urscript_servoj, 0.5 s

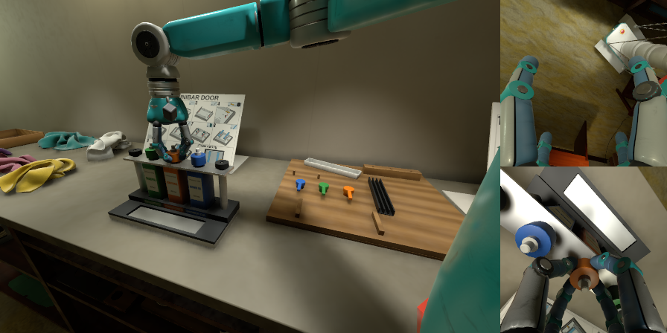R joints 82 47 -80 70 94 -81 16, 567 -252 955, 1 0 -100, 92 40 1, 25, tips 0 -19 123, 20 0 123, 0 20 123, -18 0 123. L joints 88 78 -44 115 -61 114 -25, 347 300 1219, 0 0 -100, 0 -100 0, 126, tips 0 73 123, 73 0 123, 0 -73 123, -73 0 123. Torso joints 479. Base. Head -46 23. Camera 141 -66 1108, 64 -66 -39, -72 -70 0
servoj([1.4239, 0.8144, -1.3996, 1.2299, 1.6331, -1.4089, 0.2828]) # right
rq_move(205) # right
set_thumb([0.000, -0.019, 0.123]) # right
set_index([0.020, 0.000, 0.123]) # right
set_middle([0.000, 0.020, 0.123]) # right
set_ring([-0.018, 0.000, 0.123]) # right
servoj([1.5335, 1.3635, -0.7765, 2.0012, -1.0641, 1.9853, -0.4322]) # left
rq_move(0) # left
set_thumb([0.000, 0.073, 0.123]) # left
set_index([0.073, 0.000, 0.123]) # left
set_middle([0.000, -0.073, 0.123]) # left
set_ring([-0.073, 0.000, 0.123]) # left
set_torso([0.479])
set_base([0.000, 0.000, 0.0000])
set_head([-0.7968, 0.4043])

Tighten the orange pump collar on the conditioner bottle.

servoj([1.4191, 0.8055, -1.3980, 1.2205, 1.6280, -1.4127, 0.7679]) # right
rq_move(235) # right
set_thumb([0.000, -0.004, 0.116]) # right
set_index([-0.001, -0.001, 0.112]) # right
set_middle([0.001, 0.000, 0.113]) # right
set_ring([0.002, -0.001, 0.113]) # right
servoj([1.5269, 1.3663, -0.7770, 2.0075, -1.0681, 1.9782, -0.4334]) # left
set_torso([0.482])
set_head([-0.7938, 0.4031])
